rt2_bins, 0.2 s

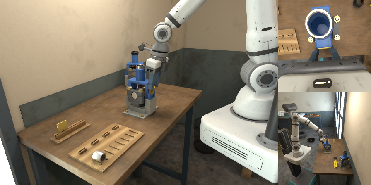R 360 271 138, 16 7 -99, 38 -93 0, 38. Base. Camera -253 770 407, 77 -53 -36, -57 -82 -2

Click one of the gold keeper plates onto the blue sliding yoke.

0 128 128 124 128 128 128 189 128 128 128
